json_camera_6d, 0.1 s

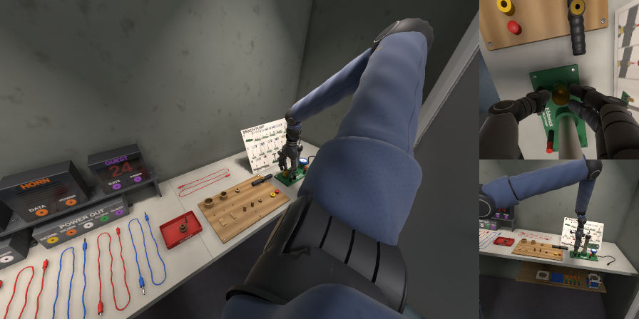R 291 63 1055, 1 83 56, -37 -52 77, 32, tips 0 -27 176, 15 27 178, -15 27 178. Base. Head -57 33. Camera 700, 0 -83 -55
{"arm": {"position": [0.291, 0.063, 1.055], "rotation": [-0.927, 0.218, -0.304, -0.374, -0.518, 0.769], "gripper": 0.032, "thumb": [0.000, -0.027, 0.176], "index": [0.015, 0.027, 0.178], "middle": [-0.015, 0.027, 0.178]}, "base": [0.000, 0.000, 0.000], "head": [-1.001, 0.579]}

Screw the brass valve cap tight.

{"arm": {"position": [0.292, 0.061, 1.056], "rotation": [-0.676, 0.417, -0.608, -0.737, -0.377, 0.561], "gripper": 0.035, "thumb": [0.000, -0.029, 0.176], "index": [0.015, 0.028, 0.178], "middle": [-0.015, 0.028, 0.178]}, "base": [0.000, 0.000, 0.000], "head": [-1.001, 0.579]}
